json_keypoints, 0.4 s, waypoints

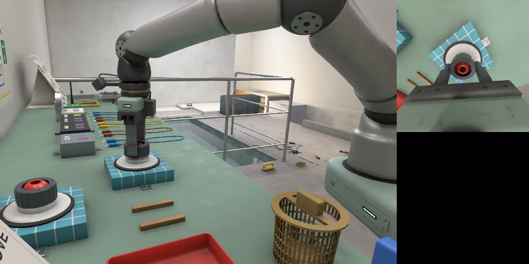R 627 -56 73, 0 0 -100, -17 -98 0, 58. Camera 540 592 283, -9 -96 -26, -100 8 3
{"arm": {"points": [627.6, -56.2, 192.9, 634.1, -17.8, 72.8, 620.5, -94.7, 72.9]}}

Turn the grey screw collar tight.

{"arm": {"points": [627.5, -56.1, 191.1, 646.2, -15.2, 71.1, 608.2, -96.9, 71.2]}}
